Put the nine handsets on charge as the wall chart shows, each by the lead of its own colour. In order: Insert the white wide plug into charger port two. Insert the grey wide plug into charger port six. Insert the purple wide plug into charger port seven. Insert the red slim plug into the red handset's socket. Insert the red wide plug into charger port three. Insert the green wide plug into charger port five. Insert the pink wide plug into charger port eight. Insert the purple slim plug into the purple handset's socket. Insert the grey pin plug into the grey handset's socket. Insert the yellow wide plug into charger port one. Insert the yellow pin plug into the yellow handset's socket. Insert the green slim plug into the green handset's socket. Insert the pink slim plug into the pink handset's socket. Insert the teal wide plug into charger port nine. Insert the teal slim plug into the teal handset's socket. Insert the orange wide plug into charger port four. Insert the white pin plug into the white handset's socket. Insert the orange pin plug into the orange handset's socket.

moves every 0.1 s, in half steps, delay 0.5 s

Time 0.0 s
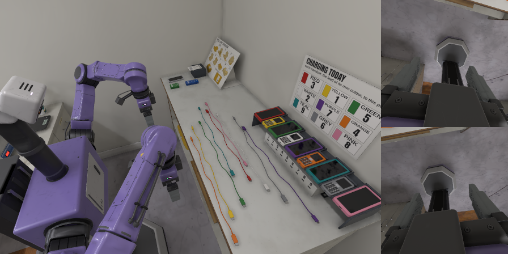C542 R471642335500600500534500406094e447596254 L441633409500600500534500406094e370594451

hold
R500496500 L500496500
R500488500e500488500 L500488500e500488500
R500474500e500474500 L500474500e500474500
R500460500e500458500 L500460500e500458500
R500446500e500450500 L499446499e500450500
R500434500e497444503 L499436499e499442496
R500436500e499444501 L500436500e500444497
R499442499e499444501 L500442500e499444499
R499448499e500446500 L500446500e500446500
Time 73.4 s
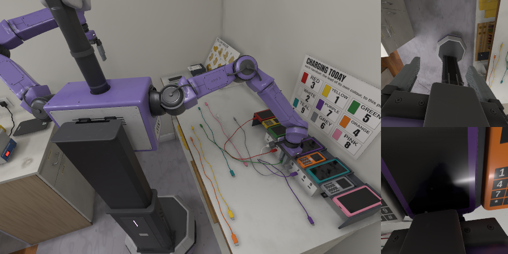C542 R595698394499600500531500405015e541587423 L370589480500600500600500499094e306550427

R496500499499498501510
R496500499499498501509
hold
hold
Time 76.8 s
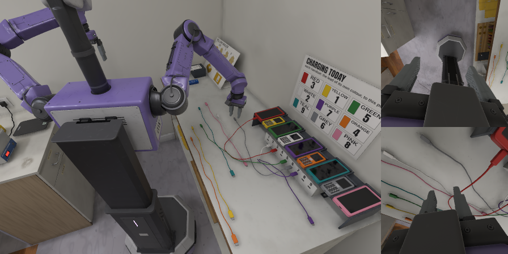C542 R545678466500600499589500454036e489562459 L370589480500600500600500499094e306550427

R432504622500454500500e465536518
R432504622501458501500e470540518
R432508622501462501500e476546518
R435512622501466501500e486554520
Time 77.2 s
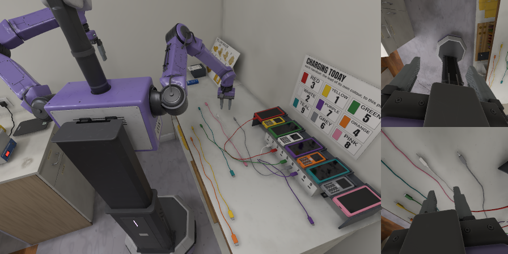C542 R534679487500600499598500481036e479565463 L370589480500600500600500499094e306550428

R436526617503470500500
R442542609501474499500
R453560586501480499500
R465572564501484501500
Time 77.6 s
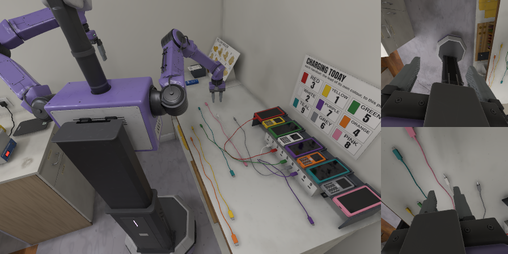C542 R523680507500600499600500507036e473571466 L370589480500600500600500499094e306550427

R480568537501490501500
R493554518503494500500
R500532506503496500500
hold
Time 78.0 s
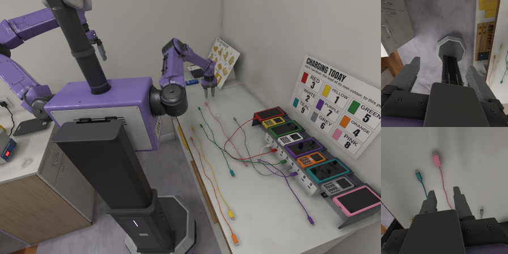C542 R513684527500600499597500525036e472582469 L370589480500600500600500499094e306550427

hold
hold
hold
hold
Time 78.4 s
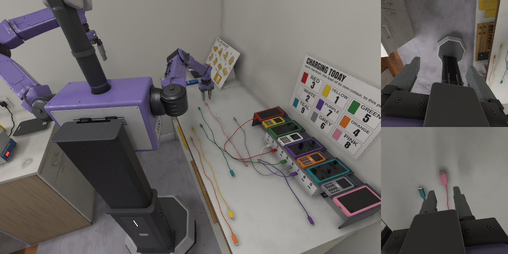C542 R509695533500600499595500531036e474594472 L370589480500600500600500499094e306550427

R499512504
R497526511500500500489
R496544513
R497554514
R497550508
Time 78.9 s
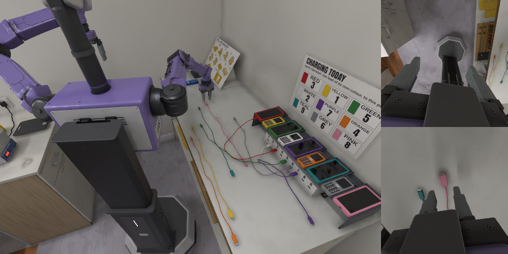C542 R509696533500600500595500531036e475595472 L370589480500600500600500499094e306550427

R499538504
R500522503
hold
hold
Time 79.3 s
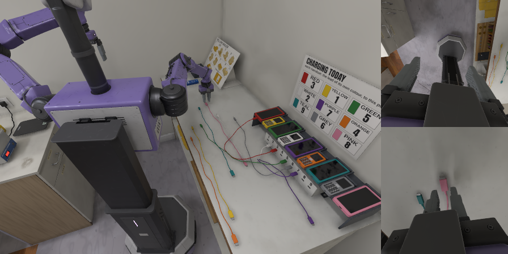C542 R509701535500600500595500531025e476599472 L370589480500600500600500499094e306550427

hold
R500500500500500500475
hold
hold
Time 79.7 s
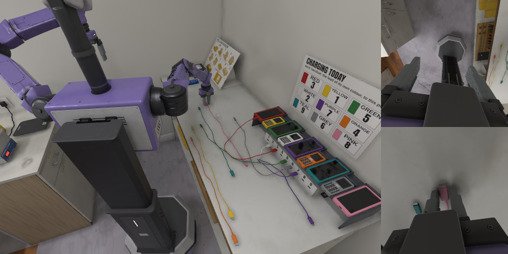C542 R508707536500600500595500531025e479606472 L370589480500600500600500499094e306550427

hold
hold
hold
R500478500
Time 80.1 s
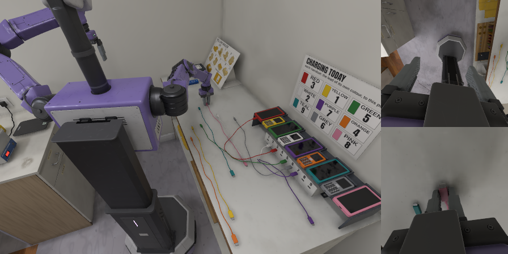C542 R508707536500600500595500531015e479607472 L370589480500600500600500499094e306550427

R500454500
R500416500e476430501
R500388497500502500500e470412499
R507370484499506499500e466396491
R516370467499508499500e470390484
R531392438497512500500e476390476
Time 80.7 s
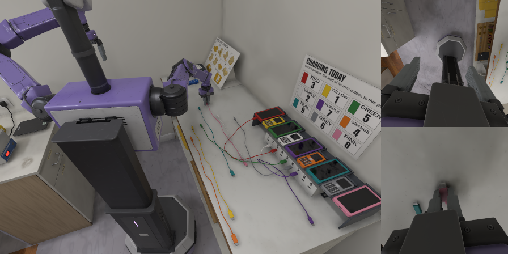C542 R508706536500600500595500531015e479606472 L370589480500600500600500499094e306550427

R547420411499514501500e483400472
R558454388499516501500
R564478377499520501500
R567492371497522500500
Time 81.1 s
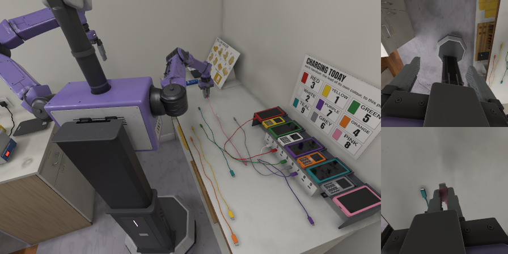C542 R509688535500600501595499530015e474593472 L370589480500600500600500499094e306550427

R567498371497526500500e518454479
R567500371497528500500e523460480
R567500371500532500500e528464480
R567500371500534500500e537468480
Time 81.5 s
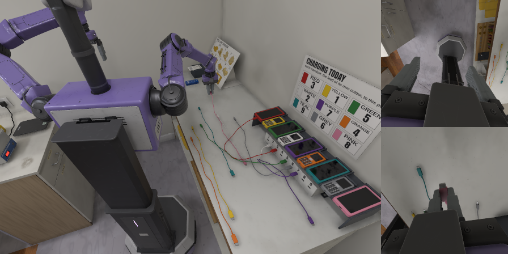C542 R516675521500600501598500522015e471575467 L370589480500600500600500499094e306550428

R567500371500536500500e542472480
R567500371497538500500e547476482
R568500373497542500500e552480482
R567500374499544499500e557484480
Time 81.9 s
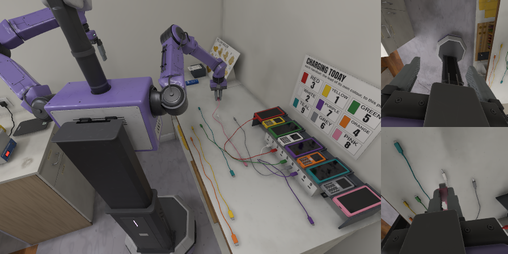C542 R527674499500600500600500507015e473566463 L370589480500600500600500499094e306550428

R567500374499546499500e561488479
R565500373500546500500e562490477
R565498373500544500500
R565500373500544500500
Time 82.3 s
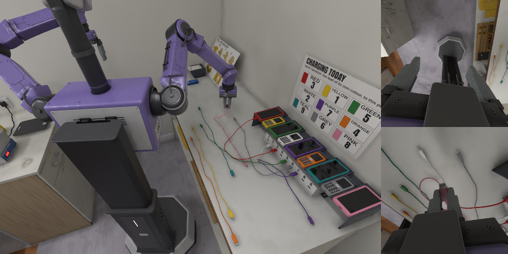C542 R539674478500600500599500486015e480561460 L370589480500600500600500499094e306550427

R567500374499546499500
R567500374499546499500e572510470
R567500374499546499500e572514468
R567498374499544499500e574518466
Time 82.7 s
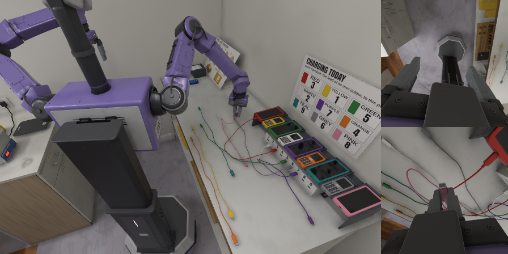C542 R550674457500600500592500461015e491558456 L370589480500600500600500499094e306550427

R564500374500542500500e575520459
R565500373500538500500
R565500373500536500500
R567498374499534499500
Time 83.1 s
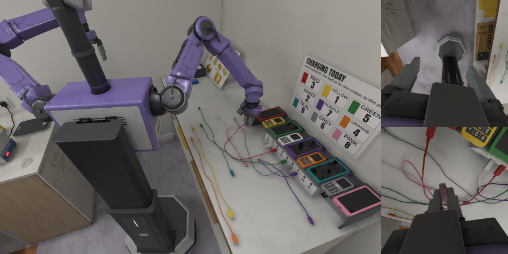C542 R561674435500600500578500438015e503558451 L370589480500600500600500499094e306550427

R565500373499532499500
R565500373499528499500e568540441
R565500373499524499500
R567500374499522499500
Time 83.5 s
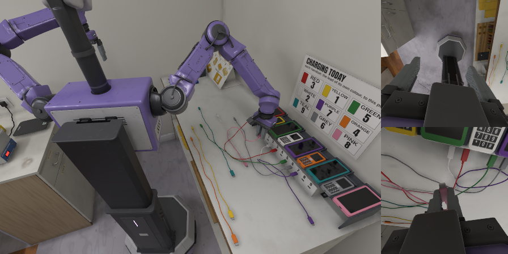C542 R572674414500600501561501421015e516561444 L370589480500600500600500499094e306550427

R565502376499520499500
R564518386499516499500
R560538401499514499500
R548564432500510500500
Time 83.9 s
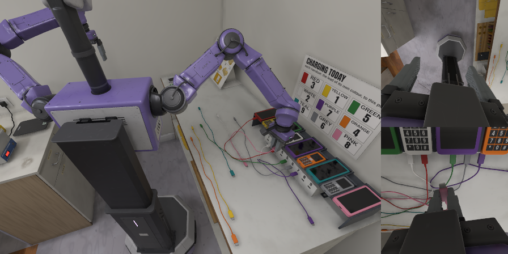C542 R582674393500600500546500411015e528566433 L370589480500600500600500499094e306550427

R535582462500508497500
R525590489
R518590501500502497500
R513574507
